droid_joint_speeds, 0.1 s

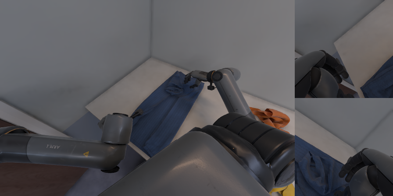R joints -31 35 42 126 69 -64 -21, 385 -527 886, 26 2 -97, 96 9 26, 29, tips 17 24 123, 26 69 125, 6 70 125, -15 69 121. L joints 79 37 -91 144 50 -110 144, 343 -8 889, -4 -2 -100, -93 -36 4, 34, tips 17 -22 124, 26 -72 125, 6 -72 124, -15 -72 121. Torso joints 601. Base. Head -31 52. Camera 115 -40 1349, 53 -32 -78, -52 -85 0

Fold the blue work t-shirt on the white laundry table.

[0.01, 0.01, 0.00, -0.01, 0.00, -0.01, 0.01, 0.70, 0.000, 0.000, 0.000, 0.000, 0.000, 0.000, 0.000, 0.000, 0.000, 0.000, 0.000, 0.000, -0.33, 0.04, 0.10, -0.02, -0.32, -0.30, -0.20, 0.65, 0.000, 0.000, 0.000, 0.000, 0.000, 0.000, 0.000, 0.000, 0.000, 0.000, 0.000, 0.000, -0.004, 0.000, 0.000, 0.00, 0.00, 0.00]
